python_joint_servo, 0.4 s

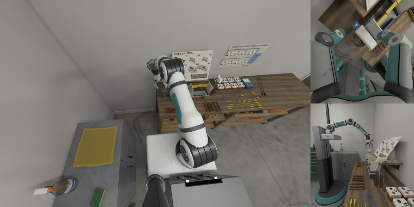R joints -12 61 67 -27 55 -145, 738 53 286, 8 -37 -93, -99 10 -12, 123, tips 0 -74 147, 64 -21 147, 40 55 147, -39 55 147, -64 -21 147. Torso joints 963. Base. Head -5 58. Camera 13 183 1066, 52 -5 -85, -9 -100 0
arm.servo_j([-0.215, 1.064, 1.169, -0.472, 0.963, -2.523])
arm.gripper.move(0.123)
arm.move_thumb(0.000, -0.074, 0.147)
arm.move_index(0.064, -0.021, 0.147)
arm.move_middle(0.040, 0.055, 0.147)
arm.move_ring(-0.039, 0.055, 0.147)
arm.move_little(-0.064, -0.021, 0.147)
torso.move(0.963)
base.move(0.000, 0.000, 0.000)
head.move(-0.088, 1.016)

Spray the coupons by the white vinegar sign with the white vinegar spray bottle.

arm.servo_j([-0.236, 0.866, 1.370, -0.467, 0.971, -2.505])
arm.gripper.move(0.121)
arm.move_thumb(0.000, -0.069, 0.147)
